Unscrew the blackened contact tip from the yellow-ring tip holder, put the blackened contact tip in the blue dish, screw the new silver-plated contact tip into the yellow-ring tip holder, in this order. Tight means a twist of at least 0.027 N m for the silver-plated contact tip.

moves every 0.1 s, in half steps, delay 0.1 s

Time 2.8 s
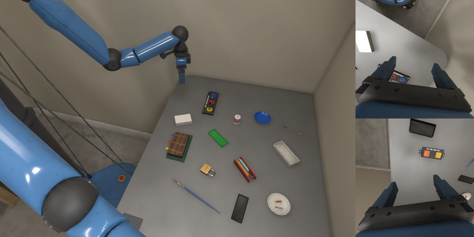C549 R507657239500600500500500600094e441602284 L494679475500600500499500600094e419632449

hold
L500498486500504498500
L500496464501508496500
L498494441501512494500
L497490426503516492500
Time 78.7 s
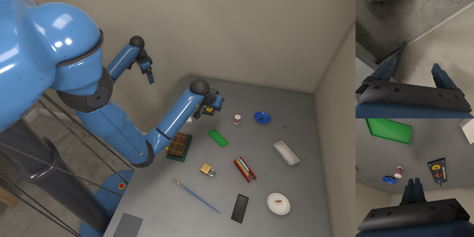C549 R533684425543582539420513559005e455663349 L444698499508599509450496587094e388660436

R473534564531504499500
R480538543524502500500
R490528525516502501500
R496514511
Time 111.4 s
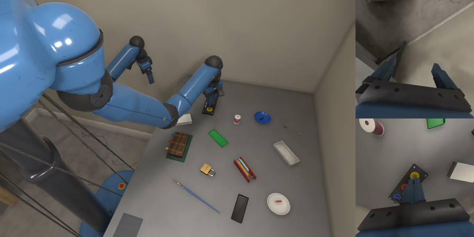C549 R528695440500600501405500469004e478647378 L444698499508599509450496587094e388660436

R500500500500610500500
R500500500500608500500
R500500500500608500500
R500500500500608500500
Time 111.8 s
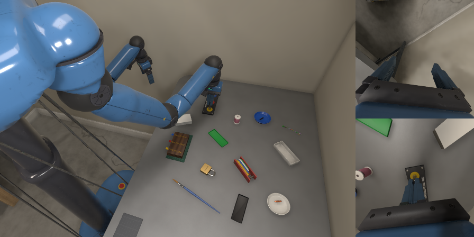C549 R528695440501600500413500550004e478647378 L444698499508599509450496587094e388660436

R500500500500608500500
R500500500500608500500
R500500500500610500500
R498500500500610500500
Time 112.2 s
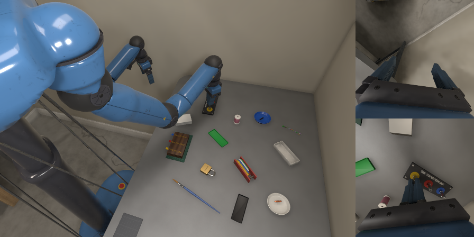C549 R528695440500600500478501598004e478647379 L444698499508599509450496587094e388660436

R498500500500608500500
R498500500500608500500
R498500500500608500500
R498500500500608500500
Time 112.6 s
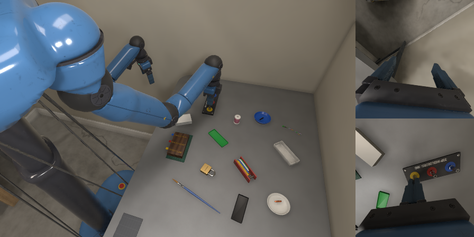C549 R528696440500600499558500581004e478647379 L444698499508599509450496587094e388660436

R498500500500608500500
R498500500502608500500
R498500500502610500500
R500500500500610500500
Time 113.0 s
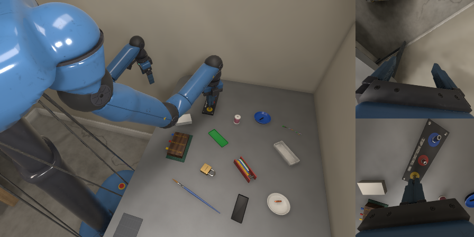C549 R528696440500600500599500512004e478647378 L444698499508599509450496587094e388660436

R500500500500600502510
R500500500500562500509
hold
hold
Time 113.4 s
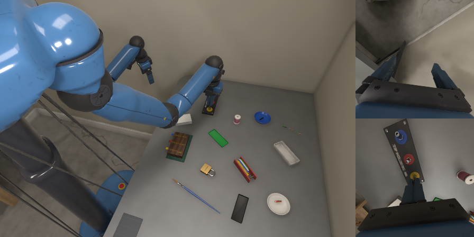C549 R528696440500600500589500454014e478647378 L444698499508599509450496587094e388660436

R500498500500500500500
hold
hold
R498500500
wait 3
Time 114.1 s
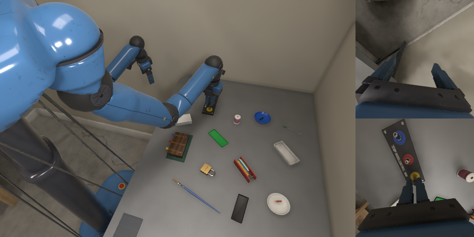C549 R528696440500600500589500454013e478647378 L444698499508599509450496587094e388660436

R500500500500454500500
R500500500500406500500
R500498500500392500500
R500498500500392500500
